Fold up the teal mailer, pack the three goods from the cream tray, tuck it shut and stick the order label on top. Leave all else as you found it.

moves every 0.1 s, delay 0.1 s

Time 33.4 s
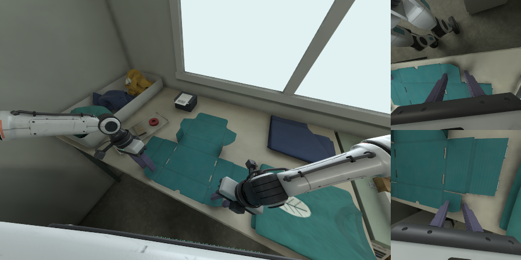C549 R521642283472595513586531460043e604541281 L445641318527595487413530540052e378538285 E507549

R486483507499500497500e482486513 L514483494502500503500
R481478510498500495500e472479518 L519479490502501505500e502493504
R477478513497500493500 L523480488503501507500
R476481512497500492500 L524483489503500508500e519484519
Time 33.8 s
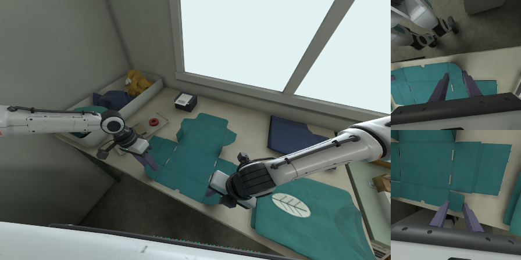C549 R516637285477597510588525459043e596535287 L450636317523597490412525540043e380536286 E507549

R472484513498500495500 L528484487502500506500e523482522
R468493514501500501500 L532493485499500499500e518494516
R467505515503500508500 L533505485496500492500
R471521513505500512500 L528521487494500488500
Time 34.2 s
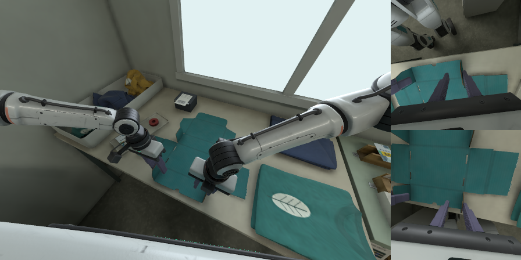C549 R503629292485599507590517459042e581530293 L463629310515599493410516541042e388531294 E507549

R479531510506500513500 L522531491494501486500
R489526504505500509500e504527497 L512527495
R497514502e503513498 L503514499499500496500
Re503504499
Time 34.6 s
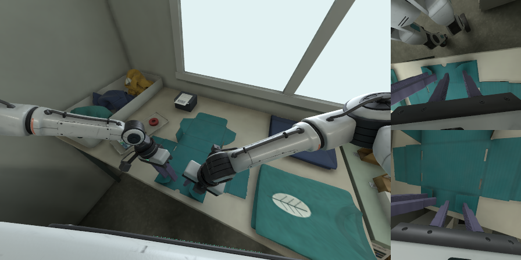C549 R494638296471595513586532460042e581542293 L472639306530594486414533540042e389540295 E507549

R502499499499500500500 L498499501500500500500
R507485497497500495500 L493485503502500505500
R514470494495500490500e493465503 L486470506505500510500e499490498
R522469490495500488500e494464501 L478469509506500513500e499474499
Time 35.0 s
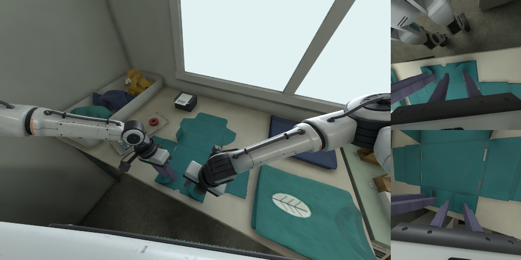C549 R495637295472595513586531460042e581540293 L471637306528595487414531540042e389538294 E507549

R528478486495500488500e500472499 L471478513506499513500e501472499
R533481485495500489500 L468480516505500511500e493480493
R535481486496500491500 L466481517503500508500e488487488
R541490495 L468491527e490494490
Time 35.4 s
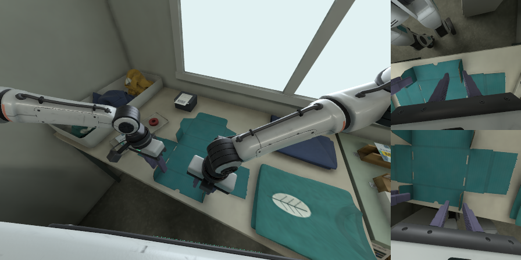C549 R506626290488599506590513458042e581526292 L460626311511599496410512542042e387529293 E507549

R548503505 L472504539500500502500e496502497
R552511509499500500500 L474510545e501505502
R551512510 L475511545e506506506
R548514511 L476514543e508508508
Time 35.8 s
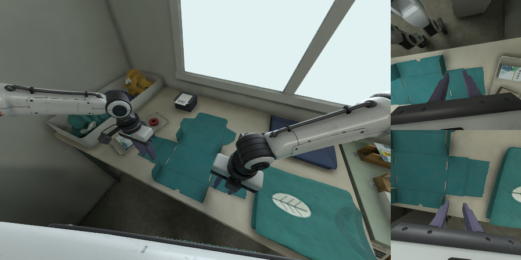C549 R523625290492600504590509458042e598523284 L449625324507600497410508542042e385529291 E507549

R545518512e533514475 L480518542e513511510
R541525515e528524477 L485524541e517515515
R535528515e522530480 L489527537e520517516
R521518510500500499500e511520489 L494518523
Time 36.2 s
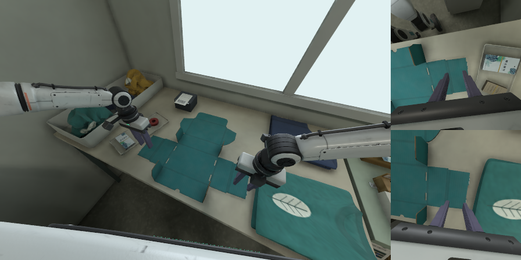C549 R546633296492600503590509458042e613529272 L439633345507600496410508542042e390534296 E507549

L498507508
R500500500
R500500500
R501500501
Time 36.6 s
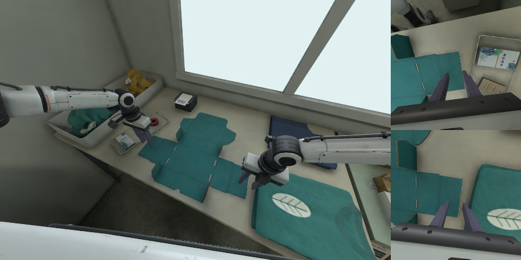C549 R551638298492600503590508458042e617535269 L437638351507600496410508542042e394537299 E507549

R503500507500498500500
R504501512500497500500 L499501500
R502509509 L498509500500498500500
R500516503 L497517500500497500500
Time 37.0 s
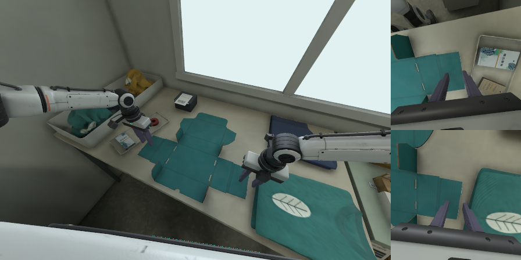C549 R552638301492600503591508460042e616534270 L437638351507600497410508542042e394537299 E507549

R499514501 L498515499500498500500
R498508501 L501507499
R494502502 L508502496
R490501504 L514500494
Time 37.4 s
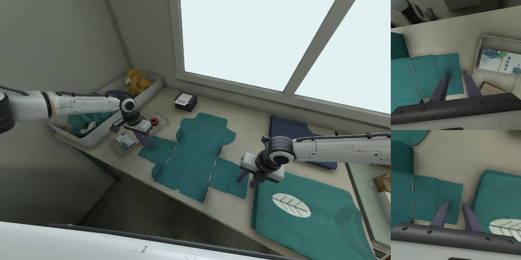C549 R552643302493600503592508461042e615537271 L436644351507600497408508539042e395539299 E507549

R490498504 L513498495
R490495504 L512495496500500499500
R488489505 L514490495
R486484506502499504500 L516486494499501496500
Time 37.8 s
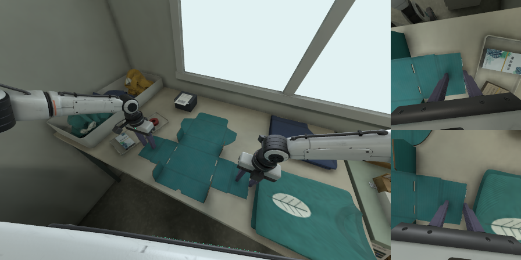C549 R551643302495600502592505460045e613538274 L439643350505600498408505539046e395539299 E507549

R484482507503499505506 L518485493498501495506
R482483508 L519486493
R481486509503500506500e498493501 L520489492
R482489509 L519492492498501494500e498497499
